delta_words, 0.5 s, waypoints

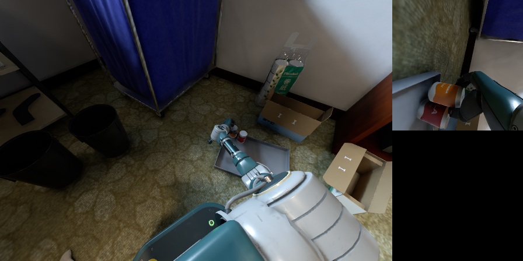R 251 726 576, 81 57 13, -17 0 99, 45, tips 15 17 125, 24 78 125, 6 75 125, -10 43 56, -22 41 51. Base. Head -32 52. Camera 830, 0 79 61, 100 0 0

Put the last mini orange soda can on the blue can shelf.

R left 5 up 99 near 3 tipaway 1 ccw 2 close 15t500514498i499492499m500495499r500499500l500500500 B500500500 E501500
